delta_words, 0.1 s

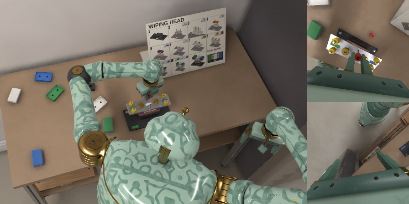R 508 1198 528, 0 100 0, -95 0 30, 110. L 105 1369 822, 1 100 0, 83 -1 56, 18. Base. Camera 1506, 8 86 50, 100 -9 0

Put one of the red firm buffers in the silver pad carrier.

R right 0 L down 2 away 2 tipaway 0 close 3 B500500500
